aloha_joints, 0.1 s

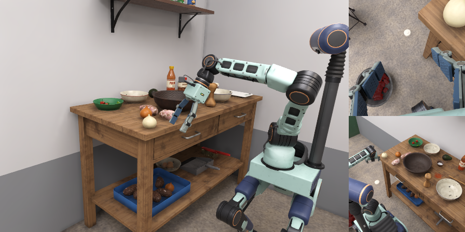R joints -30 48 -114 109 -111 -80 -64, 413 -309 630, 44 -23 -87, -46 -89 0, 100. Torso joints 21. Camera 1186 296 946, -75 -61 -28, -64 77 5
[-0.526, 0.833, -1.991, 1.904, -1.940, -1.402, -1.119, 0.72, 0.021]

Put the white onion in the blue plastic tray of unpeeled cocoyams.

[-0.420, 0.800, -1.976, 1.749, -1.971, -1.436, -0.996, 0.72, 0.021]
